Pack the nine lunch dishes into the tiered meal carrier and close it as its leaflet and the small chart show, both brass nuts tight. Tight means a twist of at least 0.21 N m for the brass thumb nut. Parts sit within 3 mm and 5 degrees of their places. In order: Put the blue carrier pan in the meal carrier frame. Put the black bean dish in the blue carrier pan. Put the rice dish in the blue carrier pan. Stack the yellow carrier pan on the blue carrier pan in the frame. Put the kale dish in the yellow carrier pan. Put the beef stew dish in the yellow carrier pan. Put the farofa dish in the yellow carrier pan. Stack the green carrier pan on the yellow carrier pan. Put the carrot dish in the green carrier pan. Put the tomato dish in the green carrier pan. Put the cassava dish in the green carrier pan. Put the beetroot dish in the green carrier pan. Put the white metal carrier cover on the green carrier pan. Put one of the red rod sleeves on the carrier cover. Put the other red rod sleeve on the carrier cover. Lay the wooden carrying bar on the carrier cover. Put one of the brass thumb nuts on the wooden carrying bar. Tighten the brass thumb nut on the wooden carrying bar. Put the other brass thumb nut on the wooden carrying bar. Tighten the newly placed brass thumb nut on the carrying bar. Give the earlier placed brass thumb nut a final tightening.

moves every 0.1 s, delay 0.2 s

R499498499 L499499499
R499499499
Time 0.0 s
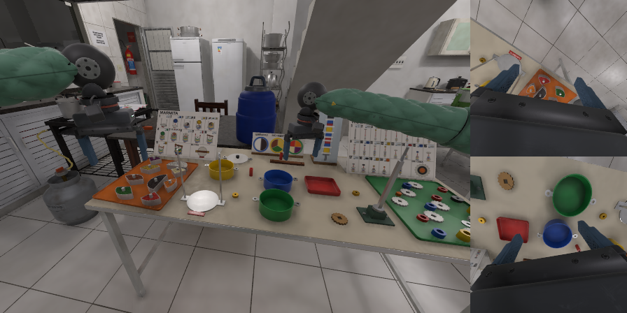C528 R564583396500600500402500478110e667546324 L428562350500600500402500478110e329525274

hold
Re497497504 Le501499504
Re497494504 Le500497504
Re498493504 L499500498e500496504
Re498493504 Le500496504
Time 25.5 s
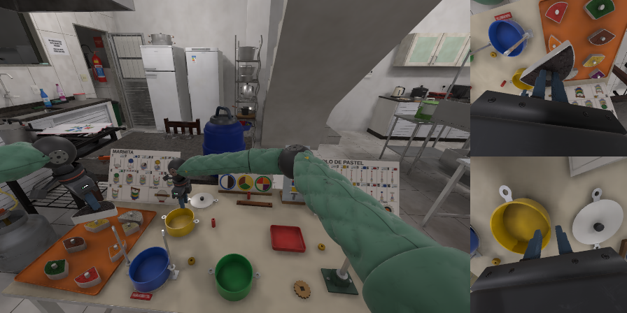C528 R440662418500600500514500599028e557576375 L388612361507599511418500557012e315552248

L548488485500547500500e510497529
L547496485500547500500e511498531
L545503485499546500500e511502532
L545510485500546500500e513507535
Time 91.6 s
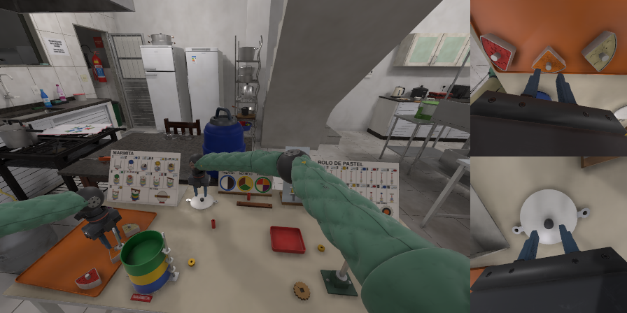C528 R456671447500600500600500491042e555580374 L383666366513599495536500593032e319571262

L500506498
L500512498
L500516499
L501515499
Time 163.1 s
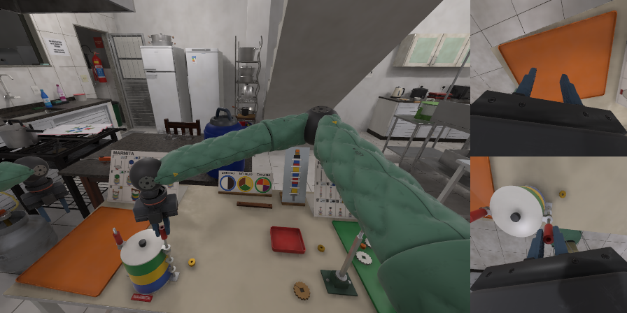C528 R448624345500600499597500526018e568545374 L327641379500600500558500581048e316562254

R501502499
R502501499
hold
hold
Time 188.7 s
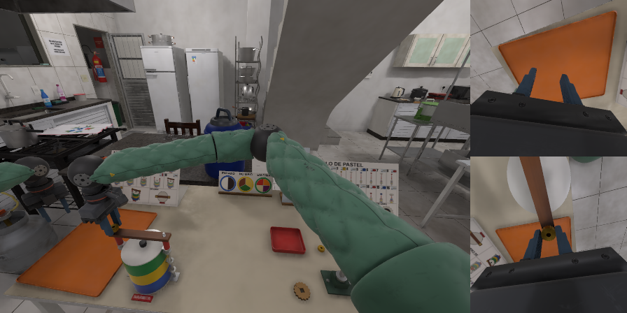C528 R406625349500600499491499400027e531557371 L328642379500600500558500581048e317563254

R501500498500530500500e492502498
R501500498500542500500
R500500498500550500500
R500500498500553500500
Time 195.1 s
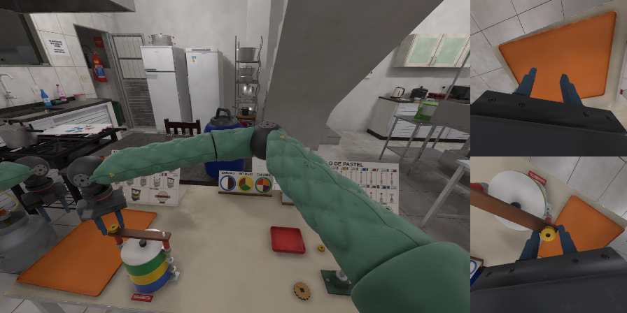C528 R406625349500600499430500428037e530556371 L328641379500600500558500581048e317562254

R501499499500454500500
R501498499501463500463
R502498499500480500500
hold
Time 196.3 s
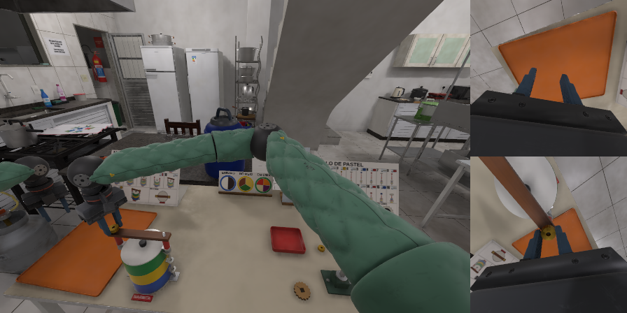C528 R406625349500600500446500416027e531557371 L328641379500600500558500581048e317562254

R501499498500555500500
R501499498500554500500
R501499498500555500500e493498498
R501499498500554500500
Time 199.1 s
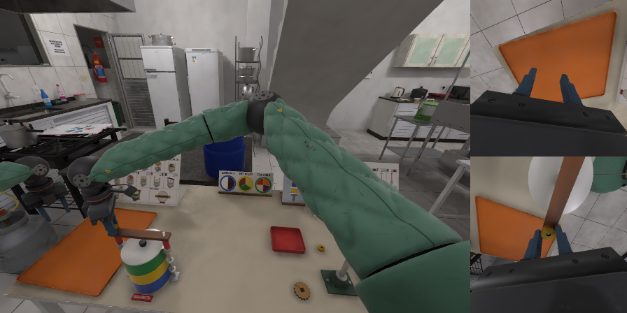C528 R406625349500600499543500410027e527533367 L328641379500600500558500581048e317562254

hold
hold
R502498498500498500500
R502498498501485500500
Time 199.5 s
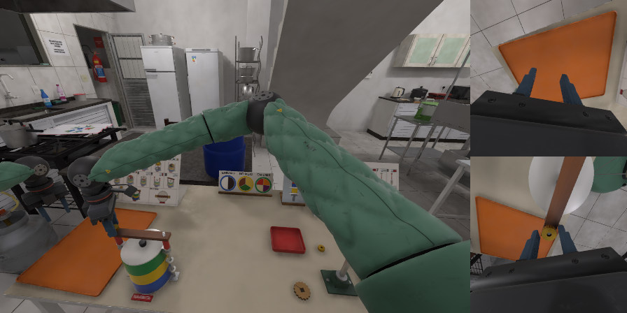C528 R406626349500600499543499410037e527534367 L328641379500600499558500581048e317562254

R501498499501470500500
R501498499500458500500
R502498499499449500500
R502498500500447501500e498517503
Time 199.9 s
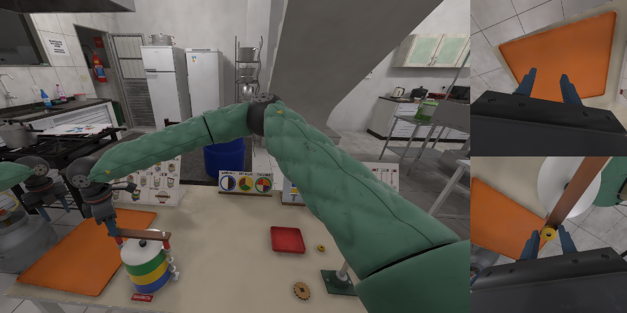C528 R406625349500600500569500428037e527535367 L328641379500600500558500581048e317562254

R501499500500445501500
R501498499500445500500
R501498498500446500500
R501499499500445500500
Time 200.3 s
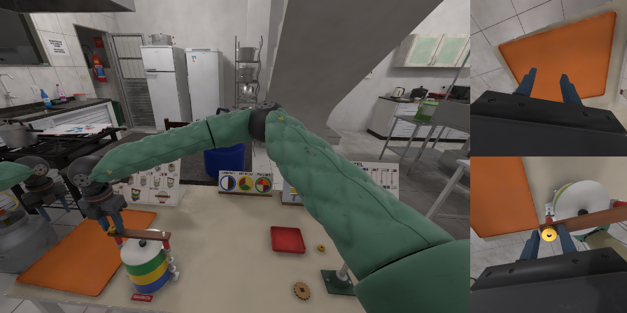C528 R406625349500600499599500511037e529541369 L328641379500600500558500581048e317562254

R502499499500446501500
R502498499500446501500e496512501
R501499499501447500500
R501499499501445500500
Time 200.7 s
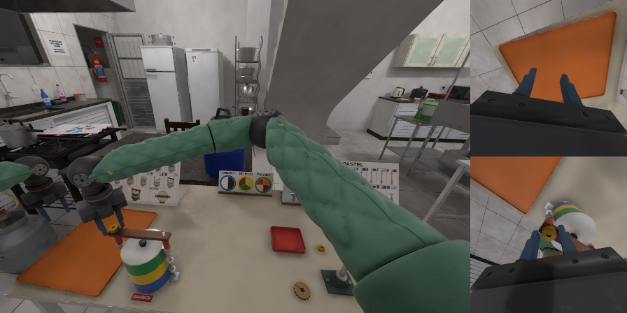C528 R406625349500600499559500581037e530546370 L328641379500600499558500581048e317562254

R501499499500446500500
R501498499499446500500
R501498499500447500500
R501498499500446501500
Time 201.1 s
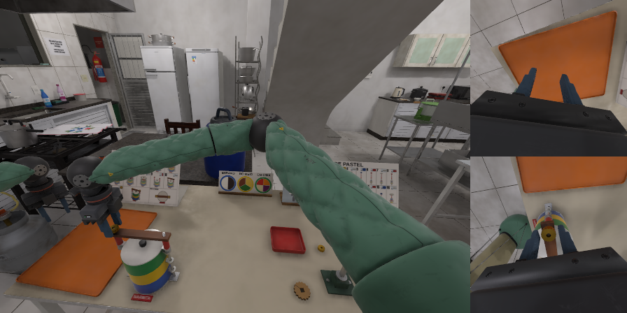C528 R406625349500600500480500598037e530550371 L328642379500600500558500581048e317562254

R501498499500445501500
R502499499500446500500
R502499499500446500500e494507499
R501499499500446500500
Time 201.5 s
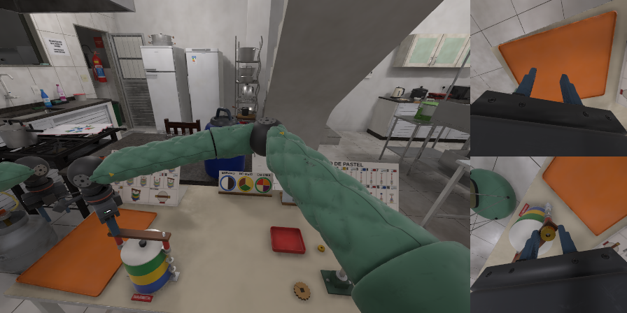C528 R406625349500600500420500560037e530552371 L328641379500600500558500581048e317562254

R501498499500446500500
R501498499500445500500
R502498499500445500500
R501499499500445500500
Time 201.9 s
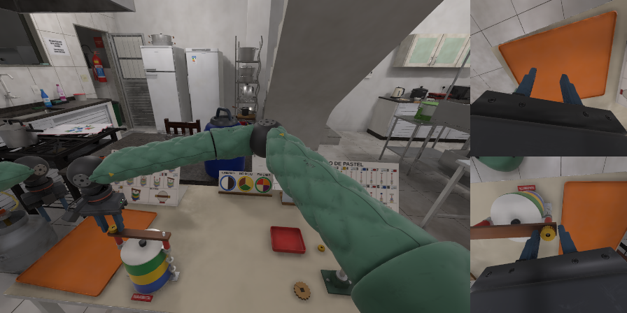C528 R406625349500600500404500472037e530554371 L328641379500600500558500581048e317562254

R501499499500446500500
R501498499500447500500
R502498499500451501500
R502499499500459501463e494506499
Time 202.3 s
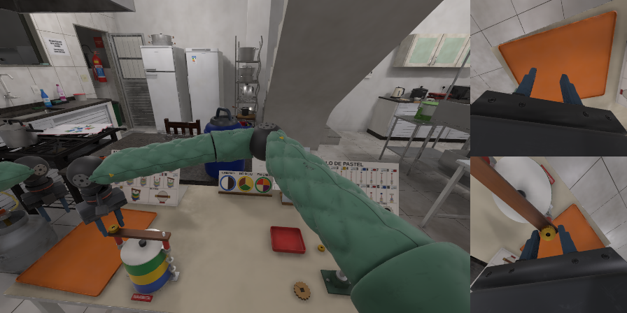C528 R406625349500600500448500414037e530556371 L328641379500600500558500581048e317562254

R501499499500474500500
R501498499500489500500
hold
hold
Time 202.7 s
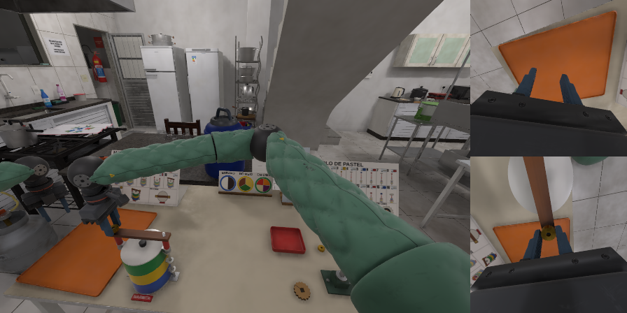C528 R406625349500600500497500400027e530557371 L328641379500600500558500581048e317562254

R501498499500511500500
R501499499500527500500
R501499499500541500500
R501499499500549500500
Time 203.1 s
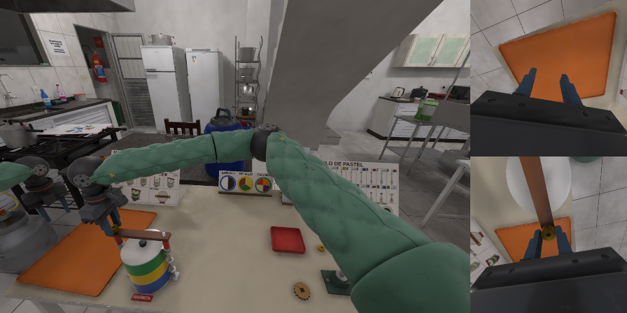C528 R406625349500600500478500402027e531557371 L328641379500600500558500581048e317562254

R501499499500553500500
R501499499500553500500
R501499499500554500500e493497498
R501499498500554500500
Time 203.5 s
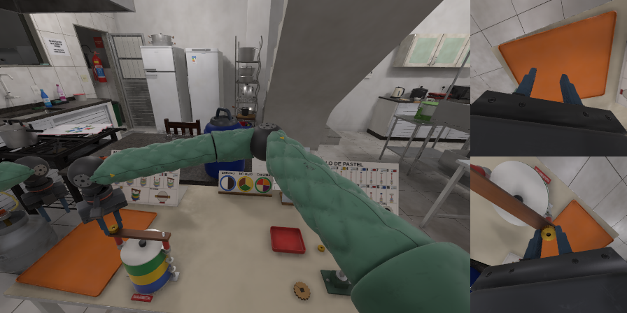C528 R406625349500600500421500438027e530556371 L328641379500600500558500581048e317562254

R501499498500554500500
R501499498500554500500
R501499498500555500500
R500499498500555500500
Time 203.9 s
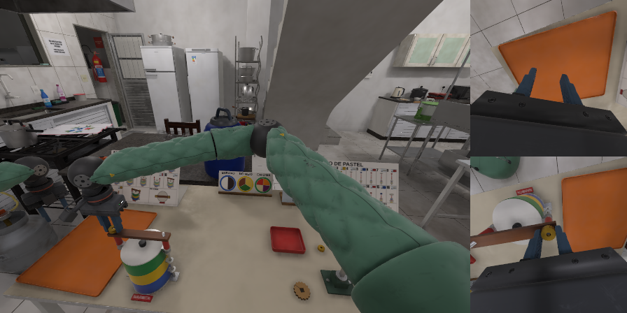C528 R406626349500600500401500515027e530554371 L328641379500600500558500581048e317562254

R500499498500555500500
R500499498500555500500e494498498
R500499499500554500500
R500499499500554500500
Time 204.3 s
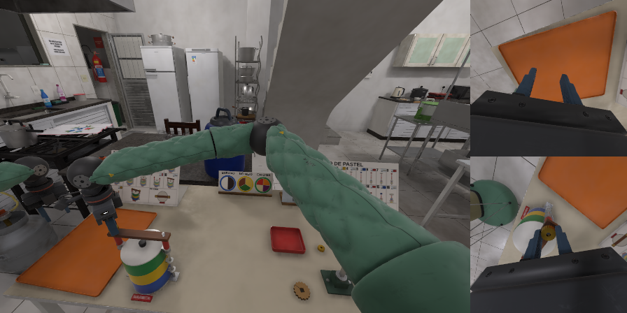C528 R406626349500600500446500584027e530552371 L328641379500600500558500581048e317562254

R500499499500555501500
R500499499500554501500e494497498
R500499499500555501500
R500499499500554500500
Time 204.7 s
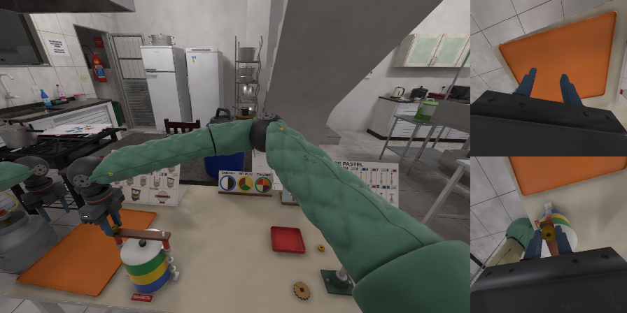C528 R406625349500600500525500597027e529549370 L328641379500600500558500581048e317562254

R500499499500555500500
R500499500500554500500
R500499500501555500500
R500499500501555500500e491491496
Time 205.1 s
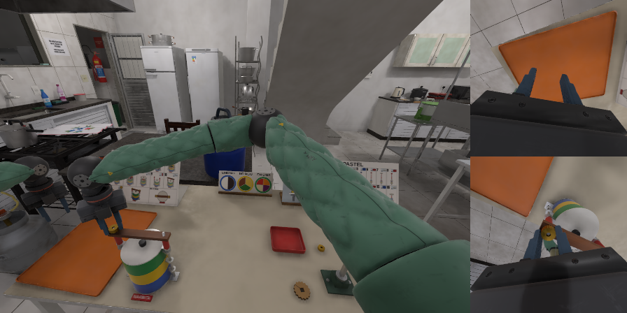C528 R406625349500600499588500547027e529545370 L328641379500600500558500581048e317562254

R500499500500553500500
R500499500500553500500
R501499500501554500500
R501499500501551500500
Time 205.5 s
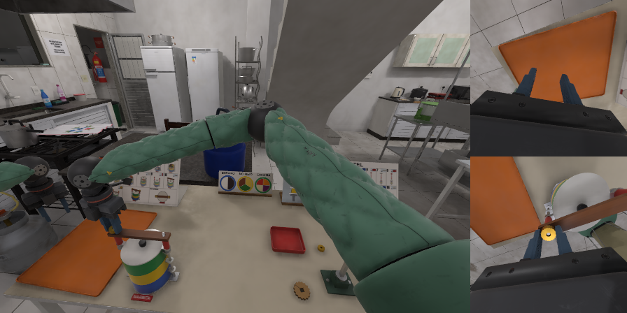C528 R406626349500600499594500467027e528540369 L328641379500600500558500581048e317562254

R501499500500544500500
R501499500500530500500
R501499499500514500500
hold
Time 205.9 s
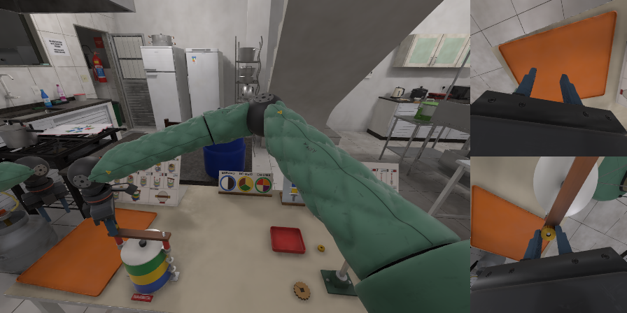C528 R406626349500600500547500412027e527534367 L328641379500600500558500581048e317562254

hold
hold
R501499499500499500510
hold
R501499499500500500500
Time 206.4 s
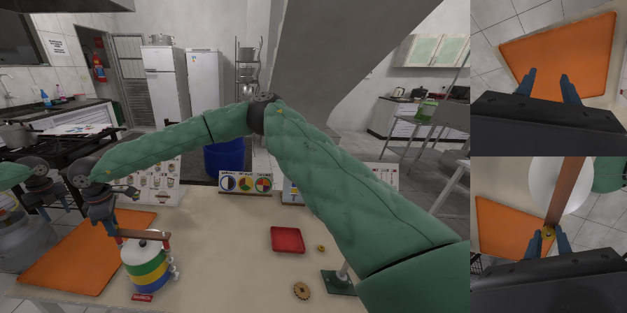C528 R406626349500600500544500410027e527534367 L328641379500600500558500581048e317562254

hold
R502494499
R502487499
R502480500500500500508
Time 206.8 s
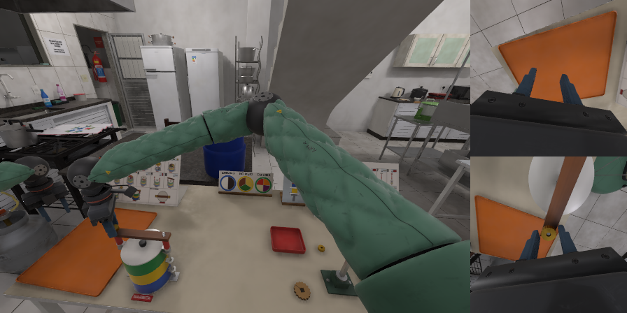C528 R406626349500600500544500410037e527534367 L328641379500600500558500581048e317562254

R504474500500499500500
R512477500500496500500
R526488502500493500500
R541498505500490500500
